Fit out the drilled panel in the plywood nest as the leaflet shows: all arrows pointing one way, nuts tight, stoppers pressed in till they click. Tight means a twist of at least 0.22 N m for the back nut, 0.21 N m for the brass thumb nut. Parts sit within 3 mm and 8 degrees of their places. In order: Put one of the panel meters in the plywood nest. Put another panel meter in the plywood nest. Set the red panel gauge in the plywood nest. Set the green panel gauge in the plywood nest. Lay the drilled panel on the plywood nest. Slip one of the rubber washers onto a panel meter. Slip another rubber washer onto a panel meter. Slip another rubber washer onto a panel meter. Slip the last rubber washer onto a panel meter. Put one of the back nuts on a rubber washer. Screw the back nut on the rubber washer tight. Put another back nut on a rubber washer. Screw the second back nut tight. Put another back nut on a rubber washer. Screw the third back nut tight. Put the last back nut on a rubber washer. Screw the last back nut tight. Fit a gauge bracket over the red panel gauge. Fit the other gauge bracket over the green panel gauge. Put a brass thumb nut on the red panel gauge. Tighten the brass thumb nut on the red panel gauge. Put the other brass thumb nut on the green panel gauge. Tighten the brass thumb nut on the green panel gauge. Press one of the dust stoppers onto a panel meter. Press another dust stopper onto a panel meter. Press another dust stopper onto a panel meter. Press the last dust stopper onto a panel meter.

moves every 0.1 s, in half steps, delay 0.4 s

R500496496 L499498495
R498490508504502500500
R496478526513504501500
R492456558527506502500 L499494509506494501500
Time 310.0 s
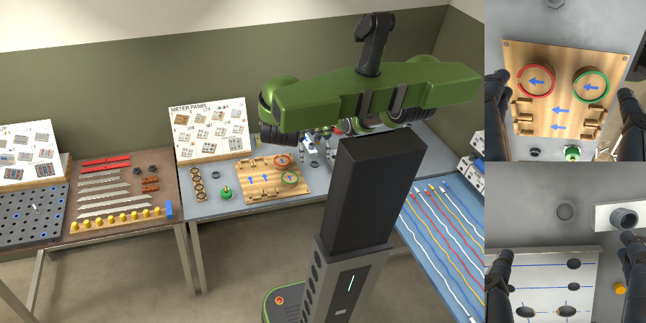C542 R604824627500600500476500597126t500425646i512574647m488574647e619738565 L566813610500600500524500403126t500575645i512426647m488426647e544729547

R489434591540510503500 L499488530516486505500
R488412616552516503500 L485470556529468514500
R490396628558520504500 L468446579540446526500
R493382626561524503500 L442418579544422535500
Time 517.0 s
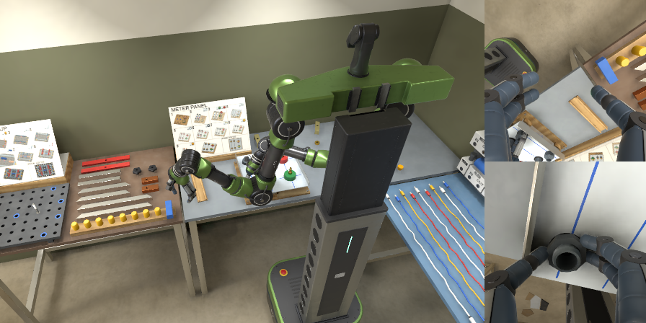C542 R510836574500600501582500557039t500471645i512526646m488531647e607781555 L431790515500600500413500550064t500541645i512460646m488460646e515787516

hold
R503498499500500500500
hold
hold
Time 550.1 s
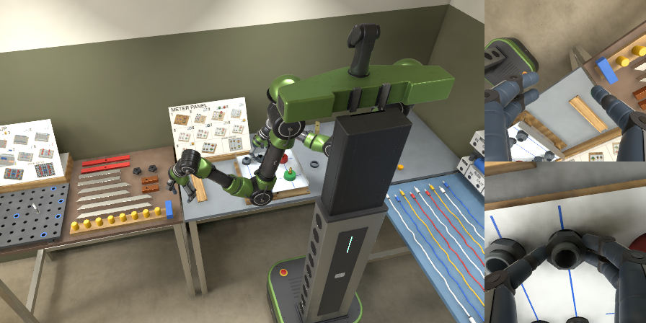C542 R520836623501600500599499514040t500471645i512528646m488529647e606776573 L432790515500600500413500550064t500541645i512460646m488460646e515787516

R503498499500496500500
hold
hold
hold
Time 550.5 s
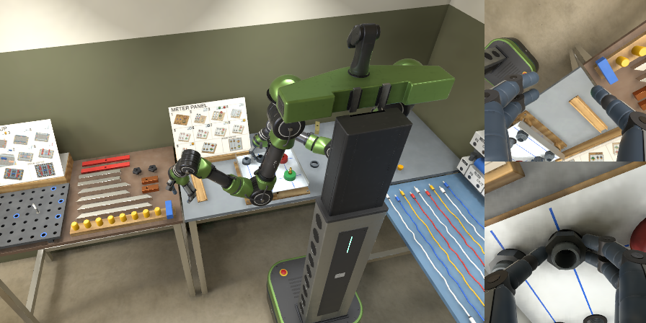C542 R520836623500600500600500495040t500471645i512528646m488529647e607777571 L432790514500600500413500550064t500541645i512460646m488460646e515787516

hold
R501498498500508500500
R501496498499516502500
R501496498501524503500
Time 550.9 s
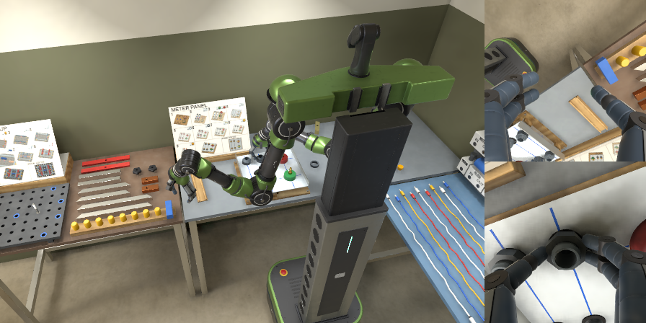C542 R520836623500600500600500498040t500471645i512528646m488529647e607777571 L432790515500600500413500550064t500541645i512460646m488460646e515787516

R501496498501526503500i500488497m500486496
hold
R500496496500512500500
hold
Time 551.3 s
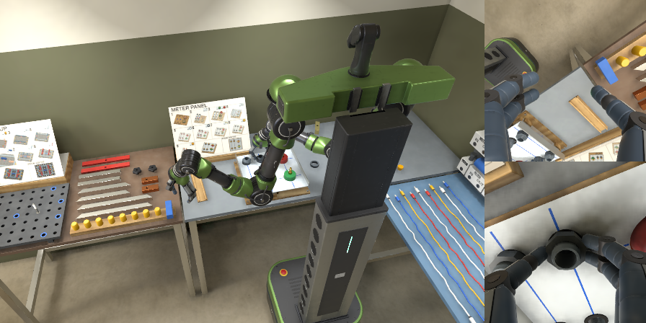C542 R520836623500600500600500494040t500471645i512528646m488529647e607777571 L432790515500600500413500550064t500541645i512460646m488460646e515787516

hold
hold
hold
R501496498500512500500
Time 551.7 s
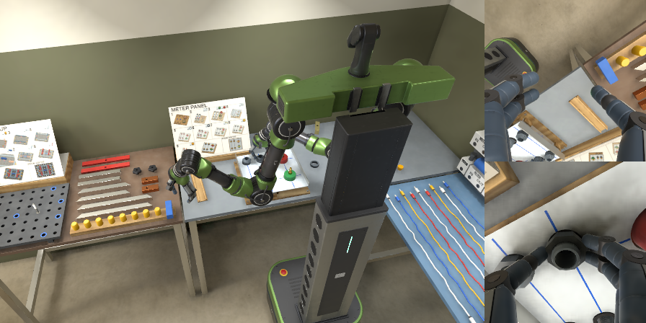C542 R520836623500600500599500485040t500471645i512528646m488530646e608778569 L432790515500600500413500550064t500541645i512460646m488460646e515787516

R501496498500520500500
R501496498499520502500
hold
Rt500516496i500487497m500484496
R500496496
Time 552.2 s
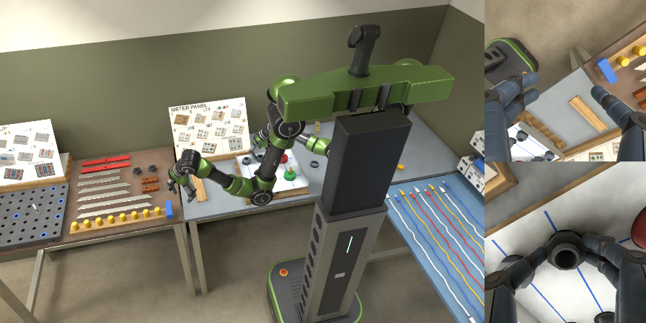C542 R520836623500600500599500483040t500471645i512528646m488530646e608778569 L432790515500600500413500550064t500541645i512460646m488460646e515787516

hold
R500496496502504501500
hold
hold
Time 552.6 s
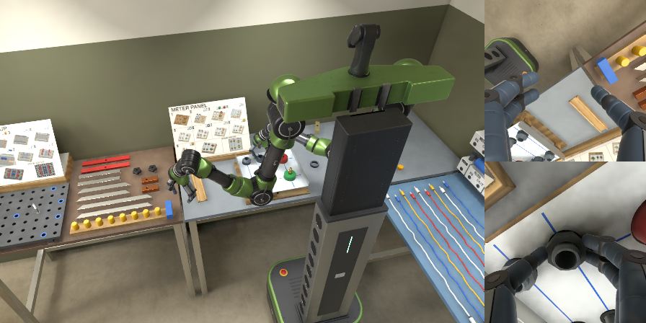C542 R520836623500600500597500477040t500471645i512528646m488530646e608778569 L432790515500600500413500550064t500541645i512460646m488460646e515787516

hold
R501498498500502500500t500508499i500494499m500492499
R503496499500500500500t500500499i500499500m500499500
R503486499t500499500i500501500m500501500
R505472499t500497500i500503500m500502500
R517448503500504500500t500497500i500504500m500504500
